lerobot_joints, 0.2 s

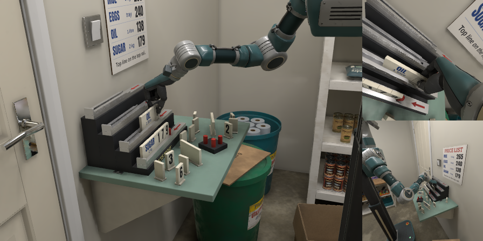R joints 26 28 -46 100 5 -73 55, 562 -100 919, 7 -2 -100, 99 -12 7, 0, tips 16 36 124, 17 55 125, 7 45 62, -10 43 56, -22 41 51. Torso joints 844. Base. Camera 128 951 1331, 29 -88 -37, -95 -30 -4
{"j1.pos": 26.3, "j2.pos": 28.4, "j3.pos": -45.7, "j4.pos": 100.2, "j5.pos": 5.0, "j6.pos": -73.5, "j7.pos": 54.6, "grip.pos": 0, "thumb_x.pos": 15.6, "thumb_y.pos": 35.5, "thumb_z.pos": 123.8, "index_x.pos": 16.6, "index_y.pos": 54.6, "index_z.pos": 125.5, "middle_x.pos": 6.8, "middle_y.pos": 45.0, "middle_z.pos": 62.4, "ring_x.pos": -10.2, "ring_y.pos": 43.0, "ring_z.pos": 55.7, "little_x.pos": -21.7, "little_y.pos": 41.3, "little_z.pos": 51.1, "t1.pos": 844.1, "forward.pos": 0.0, "left.pos": 0.0, "turn_left.pos": 0.0}

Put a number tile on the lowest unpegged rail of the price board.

{"j1.pos": 26.3, "j2.pos": 28.3, "j3.pos": -45.9, "j4.pos": 100.1, "j5.pos": 4.9, "j6.pos": -73.6, "j7.pos": 54.6, "grip.pos": 0, "thumb_x.pos": 15.6, "thumb_y.pos": 34.5, "thumb_z.pos": 123.8, "index_x.pos": 16.6, "index_y.pos": 55.6, "index_z.pos": 125.5, "middle_x.pos": 6.8, "middle_y.pos": 45.0, "middle_z.pos": 62.2, "ring_x.pos": -10.3, "ring_y.pos": 43.3, "ring_z.pos": 55.3, "little_x.pos": -21.7, "little_y.pos": 40.5, "little_z.pos": 51.2, "t1.pos": 844.0, "forward.pos": 0.1, "left.pos": 0.0, "turn_left.pos": 0.0}
